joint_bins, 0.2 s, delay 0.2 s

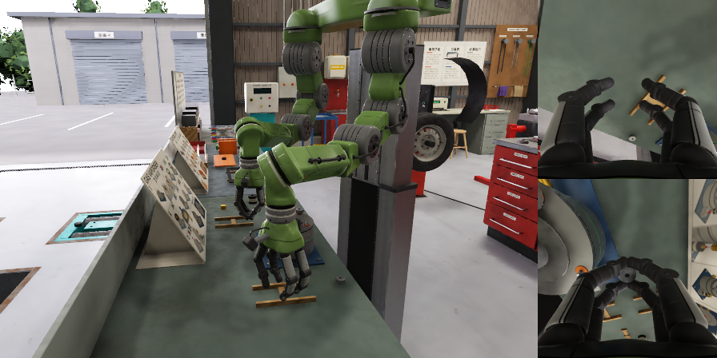R joints -29 -35 76 60 136 125 -158, 388 -29 105, 1 0 -100, 80 -59 1, 0, tips 19 -5 147, 18 7 147, -18 6 147, -18 -6 147. L joints 20 -3 62 38 139 120 -141, 514 355 100, -1 0 -100, 18 -98 0, 37, tips 19 27 146, 18 -26 147, -18 -26 147, -18 27 146. Torso joints 840. Base. Camera 863 918 519, -48 -83 -28, -87 50 -1

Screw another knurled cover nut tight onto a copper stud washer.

116 125 133 129 124 135 126 0 128 128 128 128 128 128 128 128 128 128 128 128 128 128 128 128 128 128 128 76 128 128 128 128 128 128 128 128 128 128 128 128 128 128 128 128
